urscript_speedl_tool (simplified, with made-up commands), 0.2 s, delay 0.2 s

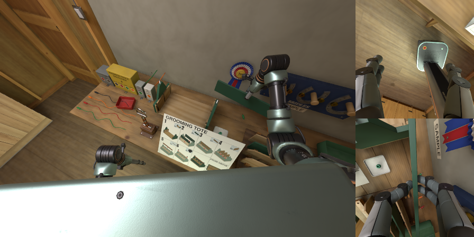R 398 538 458, 8 98 15, 58 -17 80, 3, tips 0 -10 145, 12 10 146, -12 10 146. L -268 713 114, 0 100 0, 100 0 6, 126, tips 0 75 145, 12 -74 147, -12 -74 147. Base. Camera 807, 0 87 50, 100 0 0

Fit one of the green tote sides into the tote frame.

right: speedl(in_tool([-0.002, -0.001, -0.001, 0.00, 0.00, 0.00]), a=5)
right: rq_move(255)
right: set_thumb([0.000, 0.000, 0.000])
right: set_index([0.000, 0.000, 0.000])
right: set_middle([0.000, 0.000, 0.000])
left: speedl(in_tool([-0.002, 0.000, -0.001, 0.00, 0.00, 0.00]), a=5)
left: rq_move(0)
left: set_thumb([0.000, 0.000, 0.000])
left: set_index([0.000, 0.000, 0.000])
left: set_middle([0.000, 0.000, 0.000])
set_base([0.117, 0.218, 0.29])
